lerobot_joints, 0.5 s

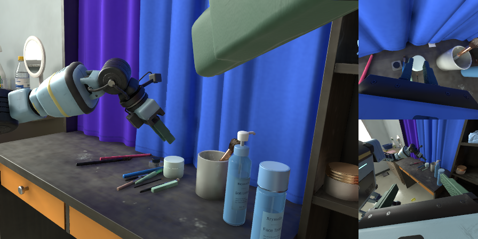R joints 88 29 -21 94 -64 87 -46, 516 -111 337, -15 95 -27, 98 17 8, 110. L joints 23 58 21 116 -134 75 34, 499 542 106, 64 18 -75, 36 -93 9, 26. Torso joints 354. Camera 431 -230 328, 12 97 -22, 99 -11 6
{"right_j1.pos": 87.8, "right_j2.pos": 28.8, "right_j3.pos": -21.4, "right_j4.pos": 93.8, "right_j5.pos": -64.2, "right_j6.pos": 87.0, "right_j7.pos": -45.7, "right_grip.pos": 100, "left_j1.pos": 23.0, "left_j2.pos": 58.4, "left_j3.pos": 20.8, "left_j4.pos": 115.6, "left_j5.pos": -133.8, "left_j6.pos": 75.2, "left_j7.pos": 34.1, "left_grip.pos": 24, "t1.pos": 353.9}

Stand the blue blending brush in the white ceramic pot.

{"right_j1.pos": 87.8, "right_j2.pos": 28.8, "right_j3.pos": -21.4, "right_j4.pos": 93.8, "right_j5.pos": -64.2, "right_j6.pos": 87.0, "right_j7.pos": -45.7, "right_grip.pos": 100, "left_j1.pos": 26.0, "left_j2.pos": 63.4, "left_j3.pos": 15.5, "left_j4.pos": 110.1, "left_j5.pos": -129.9, "left_j6.pos": 86.6, "left_j7.pos": 39.5, "left_grip.pos": 21, "t1.pos": 353.9}
